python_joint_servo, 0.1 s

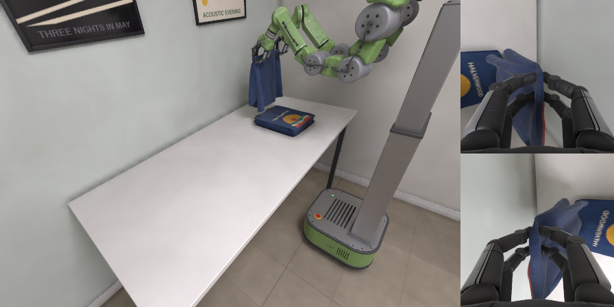R joints -11 19 53 65 127 128 -38, 676 -112 427, 58 0 -82, -82 1 -58, 2, tips 17 -11 145, 18 7 143, -18 8 144, -18 -10 145. L joints -12 15 62 56 131 124 -35, 677 100 427, 57 0 -82, 82 -1 57, 2, tips 19 11 145, 18 -7 143, -18 -7 143, -18 11 145. Torso joints 824. Base. Camera -127 1179 694, 59 -58 -57, -74 -67 -8
right.servo_j([-0.197, 0.334, 0.920, 1.142, 2.224, 2.242, -0.662])
right.gripper.move(0.002)
right.move_thumb(0.017, -0.011, 0.145)
right.move_index(0.018, 0.007, 0.143)
right.move_middle(-0.018, 0.008, 0.144)
right.move_ring(-0.018, -0.010, 0.145)
left.servo_j([-0.201, 0.268, 1.087, 0.985, 2.278, 2.156, -0.607])
left.gripper.move(0.002)
left.move_thumb(0.019, 0.011, 0.145)
left.move_index(0.018, -0.007, 0.143)
left.move_middle(-0.018, -0.007, 0.143)
left.move_ring(-0.018, 0.011, 0.145)
torso.move(0.824)
base.move(0.000, 0.000, 0.000)

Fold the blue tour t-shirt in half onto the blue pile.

right.servo_j([-0.202, 0.343, 0.914, 1.134, 2.220, 2.237, -0.653])
right.gripper.move(0.000)
right.move_thumb(0.018, 0.020, 0.125)
right.move_index(0.018, -0.031, 0.114)
right.move_middle(-0.018, -0.031, 0.113)
right.move_ring(-0.018, 0.032, 0.113)
left.servo_j([-0.193, 0.272, 1.082, 0.983, 2.289, 2.151, -0.610])
left.gripper.move(0.000)
left.move_thumb(0.019, -0.019, 0.126)
left.move_index(0.018, 0.031, 0.114)
left.move_middle(-0.018, 0.031, 0.113)
left.move_ring(-0.018, -0.032, 0.112)
base.move(-0.006, -0.009, -0.026)
